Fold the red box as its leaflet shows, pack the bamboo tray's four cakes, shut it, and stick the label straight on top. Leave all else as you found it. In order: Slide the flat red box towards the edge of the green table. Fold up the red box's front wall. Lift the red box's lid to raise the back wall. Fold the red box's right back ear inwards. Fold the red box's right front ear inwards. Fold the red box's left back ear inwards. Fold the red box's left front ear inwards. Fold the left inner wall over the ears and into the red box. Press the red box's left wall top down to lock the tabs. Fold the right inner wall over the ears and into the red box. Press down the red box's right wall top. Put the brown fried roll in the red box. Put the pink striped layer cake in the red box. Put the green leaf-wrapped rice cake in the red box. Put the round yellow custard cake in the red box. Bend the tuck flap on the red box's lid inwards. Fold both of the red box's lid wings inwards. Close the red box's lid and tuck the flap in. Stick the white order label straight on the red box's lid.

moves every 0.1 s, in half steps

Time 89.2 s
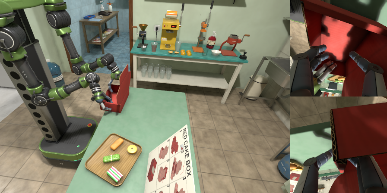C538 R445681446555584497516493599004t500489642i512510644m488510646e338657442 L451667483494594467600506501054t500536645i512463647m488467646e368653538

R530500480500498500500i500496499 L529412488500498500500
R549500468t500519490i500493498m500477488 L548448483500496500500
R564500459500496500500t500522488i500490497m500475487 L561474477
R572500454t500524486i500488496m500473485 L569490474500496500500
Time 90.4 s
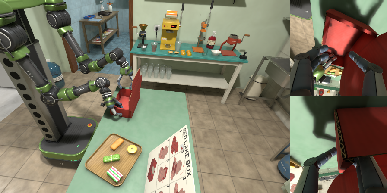C538 R465681433555584499512493599004t500489642i512511645m488509646e354654443 L470656476496594466600506505051t500535645i512466647m488467646e387644529

hold
R499508502500510500500t500512495i500495499m500484493
R499514504500518500500t500504499i500498500m500494498
R498514506500520500500t500499500i500501500m500501500
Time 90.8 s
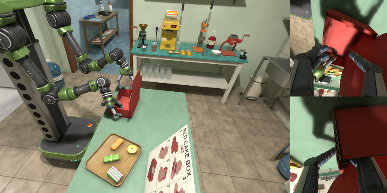C538 R465682433555584496517493598005t500489643i512511645m488510647e354654443 L470656476496594466600506505051t500535645i512466647m488467646e387644528

Rt500498500i500502500m500502500
R499496504t500497500i500504500m500503500
R499470502t500497500i500505500m500504500
R499436502t500485502i500514501m500518500
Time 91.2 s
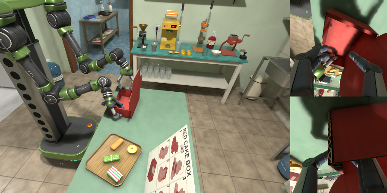C538 R465681434554584494521493597014t500484643i512516645m488514647e355654444 L470656476496594466600506505051t500535645i512466647m488467646e387644528

R497412501503494499500t500480502i500517501m500520499
R496404500511470489500t500485502i500515501m500516500
R494412500520440478500t500492501
R491436501525410465500m500503500
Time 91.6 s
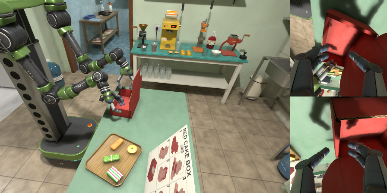C538 R465668434558581509504486599048t500467645i512532646m488532647e355654443 L470656476496594466600506505051t500535645i512466647m488467646e387644528

R490458504526392457500
R488476508524388449500
R489486511524392445500
R491496512521398442500
